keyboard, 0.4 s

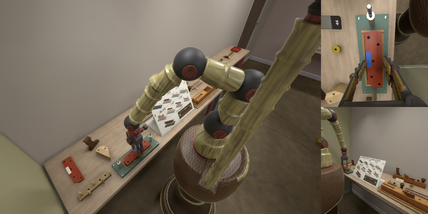R -134 852 490, 0 100 2, 74 1 -67, 53. Base. Camera 914, 1 69 72, 100 -2 0

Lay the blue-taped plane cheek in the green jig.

> a3 f12 w2 e1 x8
